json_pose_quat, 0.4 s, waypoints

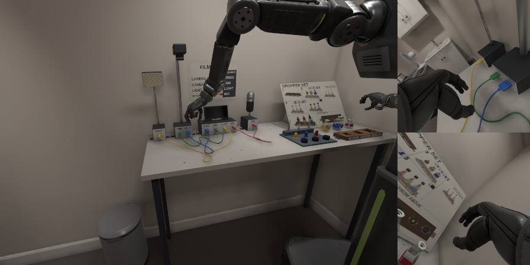R 462 -213 966, 72 -5 -69, 69 11 71, 30, tips 12 18 104, 20 61 105, 5 61 105, -8 33 56, -18 33 50. L 204 707 950, 8 7 -99, 39 -92 -3, 33, tips 12 -17 104, 20 -62 106, 6 -63 105, -9 -34 56, -18 -33 50. Base. Camera -568 573 1164, 93 14 -33, 13 -99 -4
{"right": {"position": [0.462, -0.213, 0.966], "rotation": [0.307, 0.620, 0.680, 0.245], "gripper": 0.030, "thumb": [0.012, 0.018, 0.104], "index": [0.020, 0.061, 0.105], "middle": [0.005, 0.061, 0.105], "ring": [-0.008, 0.033, 0.056], "little": [-0.018, 0.033, 0.050]}, "left": {"position": [0.204, 0.707, 0.950], "rotation": [0.024, -0.979, -0.197, -0.048], "gripper": 0.033, "thumb": [0.012, -0.017, 0.104], "index": [0.020, -0.062, 0.106], "middle": [0.006, -0.063, 0.105], "ring": [-0.009, -0.034, 0.056], "little": [-0.018, -0.033, 0.050]}, "base": [0.000, 0.000, 0.000]}

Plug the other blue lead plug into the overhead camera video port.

{"right": {"ring": [-0.008, 0.034, 0.056]}, "left": {"position": [0.140, 0.660, 0.980], "rotation": [0.020, -0.979, -0.199, -0.045], "thumb": [0.012, -0.016, 0.104], "index": [0.020, -0.062, 0.105], "little": [-0.018, -0.033, 0.051]}}
